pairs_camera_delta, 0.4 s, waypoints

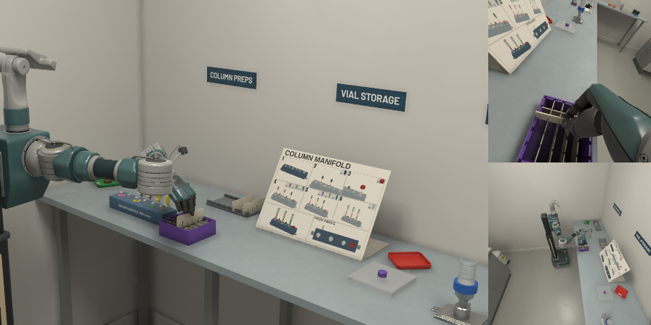R -179 165 2044, 17 84 52, 68 28 -68, 0, tips 15 39 125, 17 51 126, 7 44 67, -10 41 59, -22 40 54. Base. Camera 1633, 3 -96 -27

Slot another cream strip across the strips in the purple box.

position x=-2 y=+32 z=+7 rotation rx=+1.0 ry=+0.3 rz=-1.1 thumb thumb_x=+2 thumb_y=+9 thumb_z=-3 index index_x=+0 index_y=-4 index_z=-1 middle middle_x=+0 middle_y=+0 middle_z=+0 ring ring_x=+0 ring_y=+0 ring_z=+0 little little_x=+1 little_y=+0 little_z=+1 | base forward=+0 left=+0 turn_left=+0.0
